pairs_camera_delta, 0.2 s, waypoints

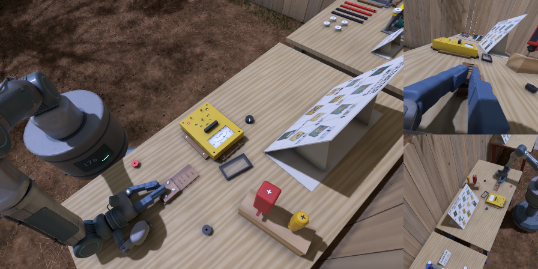R -132 174 700, 80 -50 34, 60 67 -44, 7. Base. Camera 697, -13 -53 -84

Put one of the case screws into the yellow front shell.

position x=+0 y=-1 z=-1 rotation rx=-0.1 ry=+0.1 rz=+0.0 grip=-1 | base forward=+0 left=+0 turn_left=+0.0
